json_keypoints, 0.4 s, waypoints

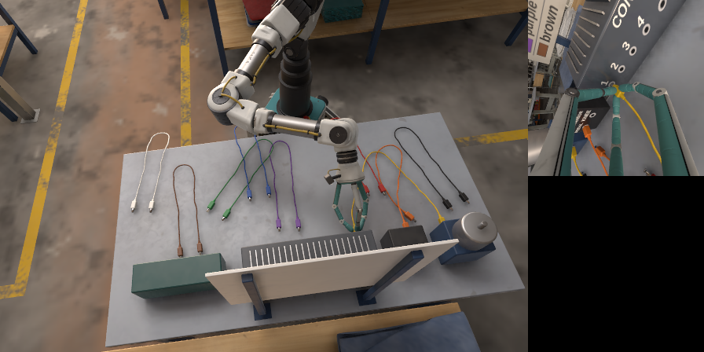R 531 -701 58, 48 -63 -61, -37 49 -79, 8, tips 0 -5 197, 11 6 199, -11 7 199. Base. Camera 506 -1121 1039, -27 40 -87, 88 47 -6
{"arm": {"points": [473.1, -625.9, 131.8, 536.1, -707.8, 69.3, 525.9, -694.4, 47.5], "thumb": [0.0, -5.0, 196.9], "index": [11.1, 6.4, 199.0], "middle": [-10.7, 6.8, 198.9]}, "base": [0.0, 0.0, 0.000]}

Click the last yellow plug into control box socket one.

{"arm": {"points": [477.0, -632.0, 131.9, 542.8, -717.8, 75.6, 527.2, -697.0, 41.8], "thumb": [0.0, 8.2, 191.5], "index": [-27.9, -8.3, 179.0], "middle": [27.4, -8.0, 178.9]}, "base": [0.1, -0.1, 0.000]}
